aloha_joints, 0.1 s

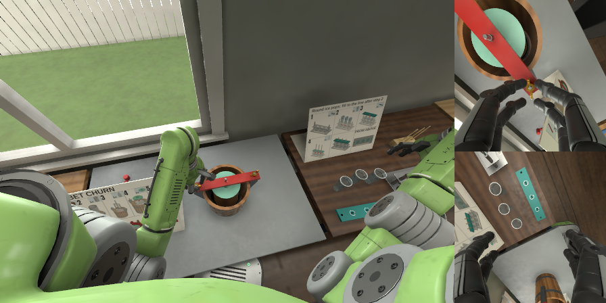R joints 40 6 87 23 114 155 -100, 446 -505 356, 0 0 -100, -100 10 0, 118, tips 18 -67 147, 18 67 147, -18 67 147, -18 -66 147. L joints -7 -54 82 89 109 160 98, 343 165 258, 0 0 -100, -95 31 0, 11, tips 18 14 147, 18 -14 147, -18 -14 147, -18 14 146. Torso joints 847. Base. Head 9 57. Camera 101 9 880, 53 8 -84, 15 -99 0
[-0.123, -0.939, 1.430, 1.554, 1.906, 2.794, 1.715, 0.09, 0.018, 0.014, 0.147, 0.018, -0.014, 0.147, -0.018, -0.014, 0.147, -0.018, 0.014, 0.146, 0.699, 0.111, 1.510, 0.395, 1.990, 2.703, -1.753, 0.93, 0.018, -0.067, 0.147, 0.018, 0.067, 0.147, -0.018, 0.067, 0.147, -0.018, -0.066, 0.147, 0.847, 0.000, 0.000, 0.000, 0.149, 1.000]

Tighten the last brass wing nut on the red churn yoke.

[-0.123, -0.934, 1.422, 1.558, 1.899, 2.802, 1.907, 0.09, 0.018, 0.013, 0.146, 0.018, -0.014, 0.147, -0.018, -0.014, 0.147, -0.018, 0.014, 0.146, 0.699, 0.111, 1.509, 0.395, 1.990, 2.702, -1.752, 0.94, 0.018, -0.067, 0.147, 0.018, 0.067, 0.147, -0.018, 0.068, 0.147, -0.018, -0.066, 0.147, 0.847, 0.000, 0.000, 0.000, 0.148, 1.000]
